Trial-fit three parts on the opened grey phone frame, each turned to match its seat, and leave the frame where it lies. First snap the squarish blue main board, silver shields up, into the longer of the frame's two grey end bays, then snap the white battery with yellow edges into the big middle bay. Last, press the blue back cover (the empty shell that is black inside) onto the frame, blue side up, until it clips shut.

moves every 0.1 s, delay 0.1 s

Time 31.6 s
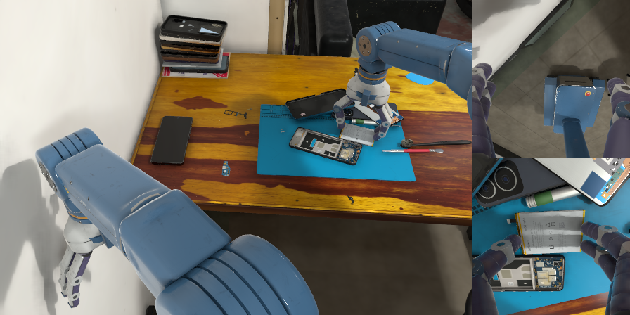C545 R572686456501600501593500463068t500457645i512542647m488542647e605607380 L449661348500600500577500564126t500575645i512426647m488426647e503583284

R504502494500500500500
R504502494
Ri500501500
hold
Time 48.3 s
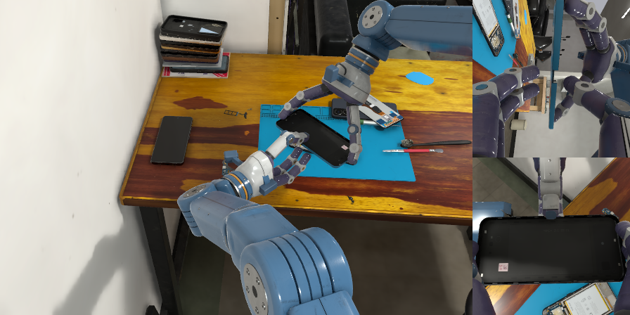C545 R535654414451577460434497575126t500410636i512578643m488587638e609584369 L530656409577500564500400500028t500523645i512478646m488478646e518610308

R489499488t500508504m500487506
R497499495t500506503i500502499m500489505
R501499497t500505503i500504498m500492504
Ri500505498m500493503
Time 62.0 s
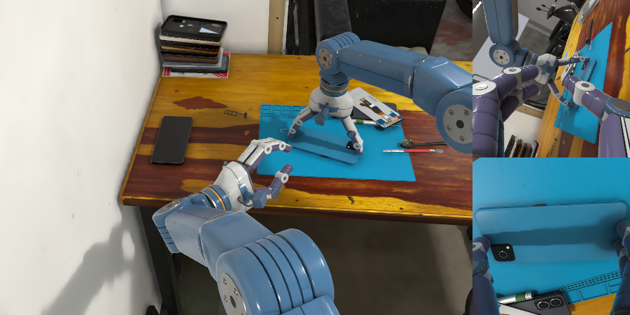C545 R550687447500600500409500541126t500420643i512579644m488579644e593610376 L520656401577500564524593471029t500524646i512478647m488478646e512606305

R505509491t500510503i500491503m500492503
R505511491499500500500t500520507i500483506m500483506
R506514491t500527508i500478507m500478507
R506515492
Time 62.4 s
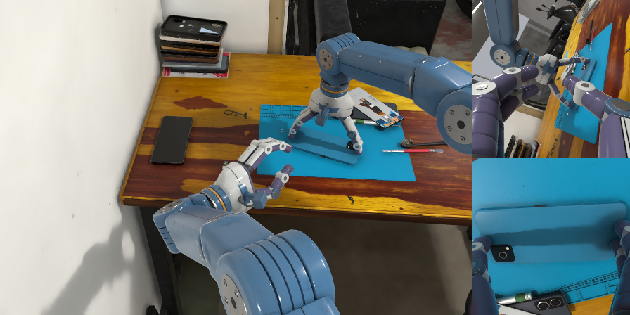C545 R550687447500600500409500541126t500422644i512576645m488576645e593610376 L521655400577500564524593471029t500524646i512478647m488478646e512606305

R506517492t500525507i500481506
R505518493m500483505
Rt500517505i500487504m500487504
Rt500512504i500492503m500492503
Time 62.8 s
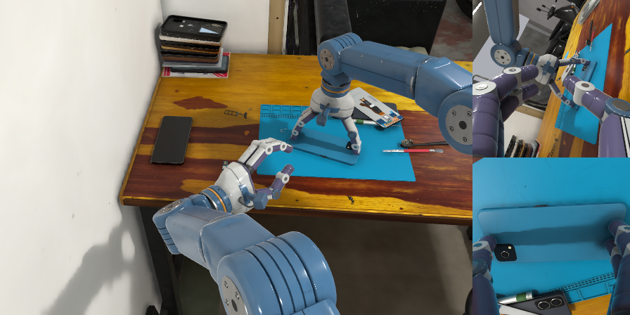C545 R550687447499600501409499541126t500426646i512572647m488571647e593611376 L521655400577500564524593471029t500524646i512478647m488478646e512606305

Rt500509503i500495502m500495502
R506520492t500506502i500497501m500498501
Rt500506502i500499500m500499500
Rt500506502m500501500
R507521491t500505502i500501500
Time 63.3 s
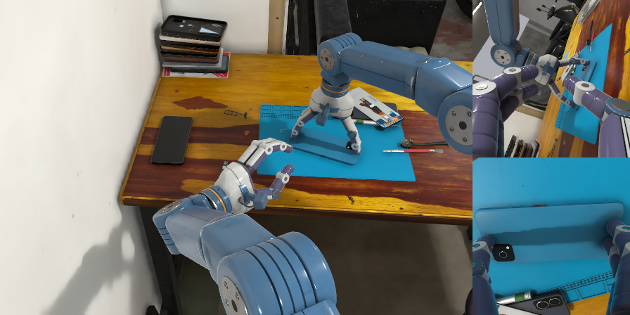C545 R550687447499600502409498541126t500423644i512571647m488571648e593611376 L521655400577500564524593471029t500524646i512478647m488478646e512606305

Rt500504502
R507522491i500501500m500501500
Ri500501500
R506522492t500503502m500501500
hold
Rt500503501
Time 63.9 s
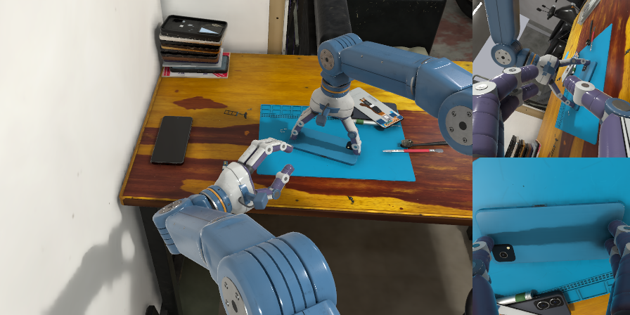C545 R550687447499600501409498541126t500423645i512572647m488572648e593611376 L521655400577500564524593471029t500524646i512478647m488478646e512606305

Rm500501499
R507517492t500503501i500501499m500502499
R507507491t500502501i500503499m500503499
R507495491t500501500i500504498m500504498
R507479490t500499499i500504498m500504498 L502500500
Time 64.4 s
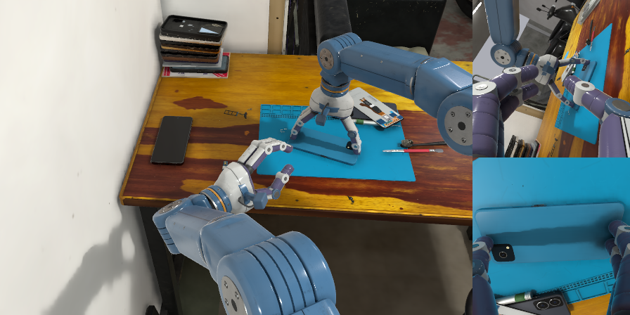C545 R550687447499600500409499541126t500423645i512573647m488573647e593611376 L521655400577500564524593471029t500524646i512478647m488478646e512606305

R507466487t500498499m500503498
R508460484m500502499
R508468484
R507477487
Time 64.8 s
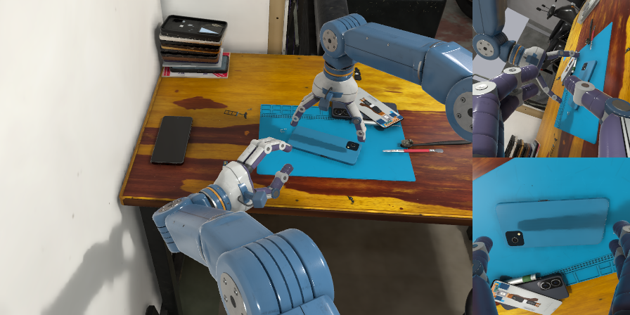C545 R551675446500600500409499541126t500422644i512576645m488576645e595602374 L521655401577500564524593471029t500524646i512478647m488478646e512606305

R506489489499500499500
R506496490
hold
hold
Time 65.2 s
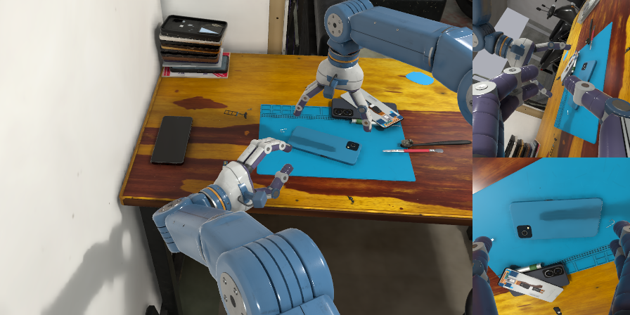C545 R552667444500600500409500541126t500422644i512576645m488577645e596597372 L520656401577500564524593471029t500524646i512478647m488478646e512606305

hold
hold
hold
R504501494
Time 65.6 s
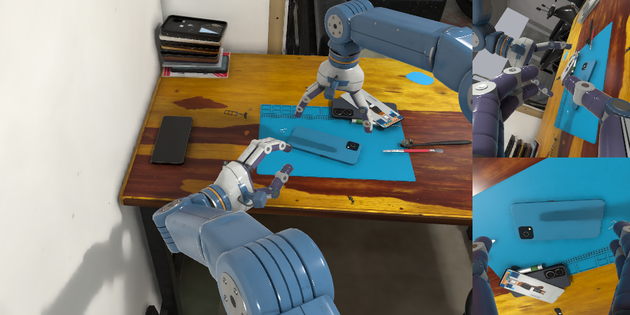C545 R552668444500600500409500541126t500422644i512576645m488577645e596597372 L520656401577500564524593471029t500524646i512478647m488478646e512606305

hold
hold
hold
hold
hold
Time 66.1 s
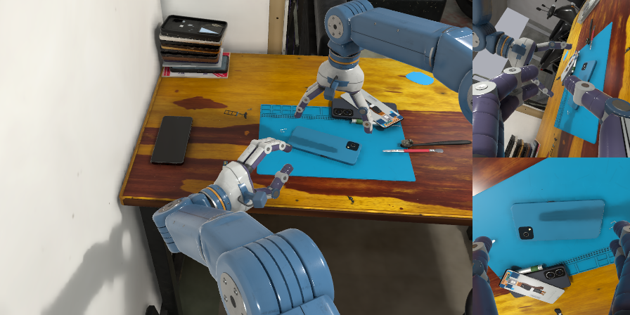C545 R552668444500600500409500541126t500422644i512576645m488577645e596597372 L520656401577500564524593471029t500524646i512478647m488478646e512606305

hold
hold
hold
hold
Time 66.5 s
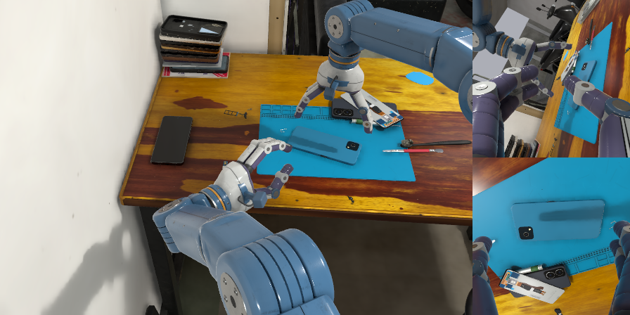C545 R552668444500600500409500541126t500422644i512576645m488577645e596597372 L520656401577500564524593471029t500524646i512478647m488478646e512606305

hold
hold
hold
hold
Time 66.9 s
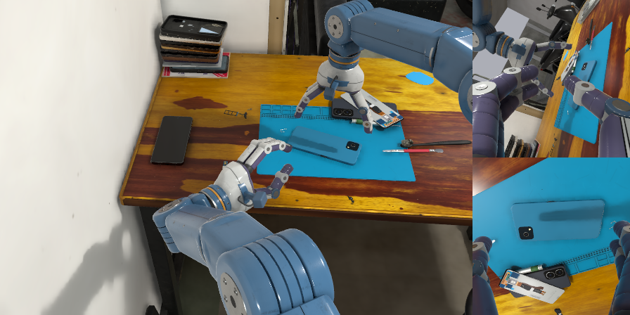C545 R552668444500600500409500541126t500422644i512576645m488577645e596597372 L520656401577500564524593471029t500524646i512478647m488478646e512606305

done
